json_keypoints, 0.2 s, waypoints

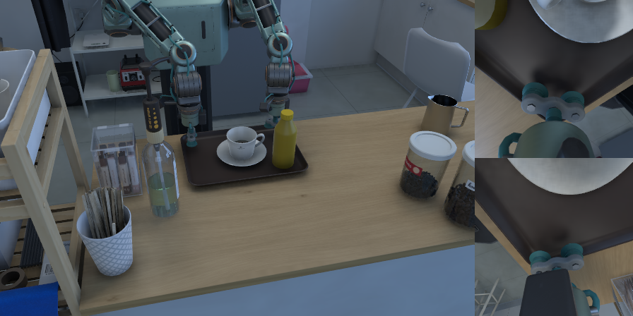R 586 -50 893, 1 0 -100, 99 -13 1, 40. L 585 216 895, 0 0 -100, -84 -54 0, 40. Camera 1639 -138 1617, -78 17 -61, 21 98 0
{"right": {"points": [584.9, -50.7, 1012.7, 556.3, -46.5, 892.4, 615.8, -54.4, 892.9]}, "left": {"points": [584.6, 216.0, 1014.5, 559.5, 199.6, 894.6, 609.8, 232.3, 894.5]}}

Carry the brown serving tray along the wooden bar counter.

{"right": {"points": [584.3, -49.5, 1002.5, 575.5, -47.9, 882.4, 595.3, -50.5, 882.6]}, "left": {"points": [584.0, 217.2, 1004.4, 575.7, 211.7, 884.4, 592.4, 222.6, 884.4]}}
